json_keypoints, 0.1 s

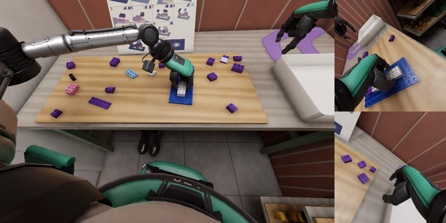R 629 -254 162, 1 0 -100, 99 15 1, 32, tips 15 14 124, 15 79 125, 6 43 74, -10 40 66, -21 39 60. L 462 60 46, 0 -2 -100, -11 99 -2, 14, tips 15 -28 124, 15 -68 125, 6 -45 62, -10 -43 56, -22 -42 51. Base. Camera 140 20 420, 46 16 -87, 25 -97 -4
{"right": {"points": [627.0, -253.1, 281.5, 603.1, -257.5, 161.2, 654.5, -249.6, 161.9], "thumb": [14.8, 14.0, 124.4], "index": [14.8, 78.8, 125.5], "middle": [6.3, 43.3, 74.2], "ring": [-10.0, 40.0, 66.4], "little": [-21.0, 38.9, 59.8]}, "left": {"points": [461.9, 62.2, 165.7, 460.1, 76.4, 45.4, 464.0, 42.7, 46.1], "thumb": [15.2, -27.6, 124.0], "index": [15.4, -68.2, 125.1], "middle": [6.3, -44.9, 62.4], "ring": [-10.1, -42.6, 56.1], "little": [-21.9, -41.8, 51.0]}, "base": [0.0, 0.0, 0.000]}

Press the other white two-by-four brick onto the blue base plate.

{"right": {"points": [627.4, -253.3, 281.1, 603.6, -257.6, 160.8, 654.8, -249.8, 161.5], "thumb": [14.8, 14.9, 124.4], "middle": [6.3, 43.6, 74.1], "ring": [-10.1, 40.2, 65.5], "little": [-20.6, 38.9, 60.0]}, "left": {"points": [461.6, 61.8, 165.3, 460.2, 69.3, 45.1, 462.5, 49.4, 45.5], "thumb": [15.1, -29.6, 123.5], "index": [15.4, -65.7, 124.6], "middle": [6.2, -45.0, 62.3], "ring": [-10.2, -42.9, 56.0], "little": [-21.2, -41.1, 51.0]}, "base": [0.0, 0.1, 0.000]}
